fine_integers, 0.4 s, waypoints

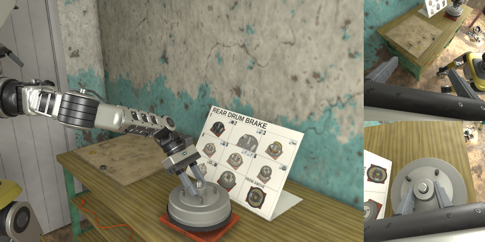R 23 -726 116, -32 -56 -76, -87 50 0, 41. L 411 120 389, -7 -77 -64, -98 16 -9, 110. Base. Camera -825 -841 631, 93 17 -34, 18 -98 -2
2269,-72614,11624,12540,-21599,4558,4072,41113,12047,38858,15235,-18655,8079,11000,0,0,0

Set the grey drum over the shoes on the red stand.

2363,-72343,12319,12537,-21601,4724,3061,41112,12306,38881,15218,-18637,8105,11000,-39,5,-2
